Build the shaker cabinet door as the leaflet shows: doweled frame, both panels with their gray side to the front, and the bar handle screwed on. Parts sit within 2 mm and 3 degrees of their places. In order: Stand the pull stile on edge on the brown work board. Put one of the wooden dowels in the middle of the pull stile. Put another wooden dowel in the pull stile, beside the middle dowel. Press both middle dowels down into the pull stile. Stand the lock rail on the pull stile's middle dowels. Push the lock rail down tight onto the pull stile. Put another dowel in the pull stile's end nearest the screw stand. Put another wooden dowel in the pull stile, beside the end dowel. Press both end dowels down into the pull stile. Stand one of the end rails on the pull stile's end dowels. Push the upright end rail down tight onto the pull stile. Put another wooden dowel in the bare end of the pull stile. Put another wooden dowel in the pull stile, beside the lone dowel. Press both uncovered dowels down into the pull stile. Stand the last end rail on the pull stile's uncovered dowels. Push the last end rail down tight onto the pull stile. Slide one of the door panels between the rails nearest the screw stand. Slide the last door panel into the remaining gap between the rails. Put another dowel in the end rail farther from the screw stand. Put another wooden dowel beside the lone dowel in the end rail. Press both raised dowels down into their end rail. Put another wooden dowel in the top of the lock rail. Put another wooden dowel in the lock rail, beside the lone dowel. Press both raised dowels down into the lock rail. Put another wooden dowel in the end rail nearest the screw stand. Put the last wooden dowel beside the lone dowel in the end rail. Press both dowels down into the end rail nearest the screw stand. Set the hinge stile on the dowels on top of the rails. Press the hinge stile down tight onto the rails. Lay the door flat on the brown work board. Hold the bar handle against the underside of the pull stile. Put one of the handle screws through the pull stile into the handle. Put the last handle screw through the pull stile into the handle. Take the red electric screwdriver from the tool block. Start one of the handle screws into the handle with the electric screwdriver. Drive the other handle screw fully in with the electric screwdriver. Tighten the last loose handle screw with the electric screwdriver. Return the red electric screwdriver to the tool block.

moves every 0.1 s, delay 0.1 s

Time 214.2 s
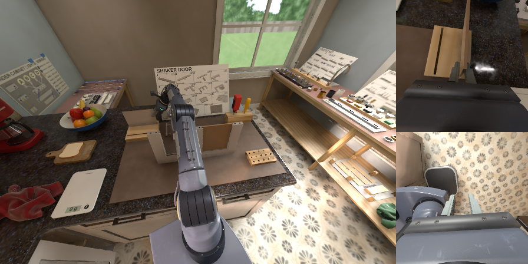C544 R586619180499600500541500409032e530567126 L423639434432573493484495599006e485586364 E565545

hold
hold
hold
hold
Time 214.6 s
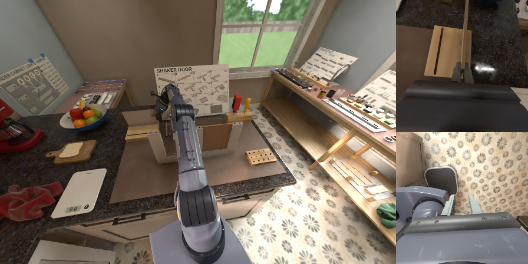C544 R586619180499600500541500409032e530567126 L423639434432573493484495599006e485586364 E565545

hold
hold
hold
hold
hold
